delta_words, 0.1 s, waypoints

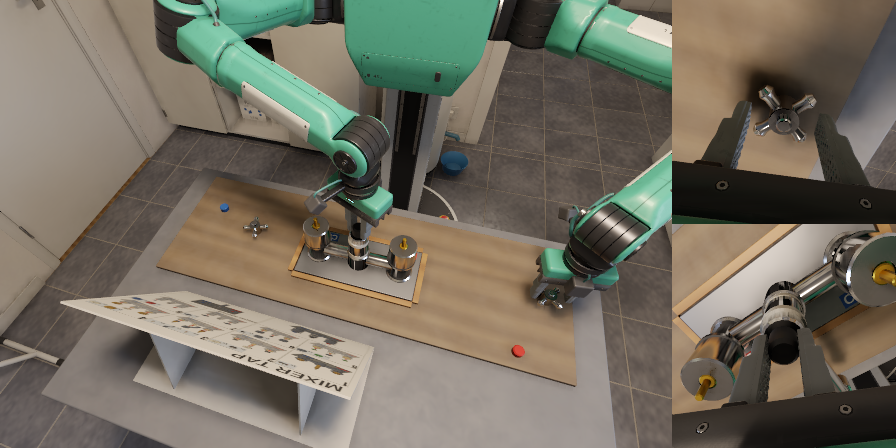R 19 590 425, 0 100 0, -75 0 67, 23. L 395 690 327, 0 100 0, 98 0 -18, 53. Base. Camera 730, -4 80 59, 100 4 0

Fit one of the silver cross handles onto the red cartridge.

R down 6 away 1 tipaway 0 close 23 L right 1 down 8 tipaway 0 B500500500
